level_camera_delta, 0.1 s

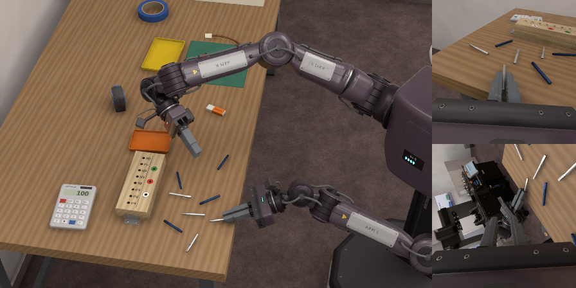R -72 1355 1271, 53 46 -71, -17 88 44, 21. L 13 1498 1160, -94 31 -13, -14 0 99, 6. Camera 1511, -1 72 69, 100 1 0

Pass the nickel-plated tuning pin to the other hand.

R501501499500499500500 L505487502502503501494
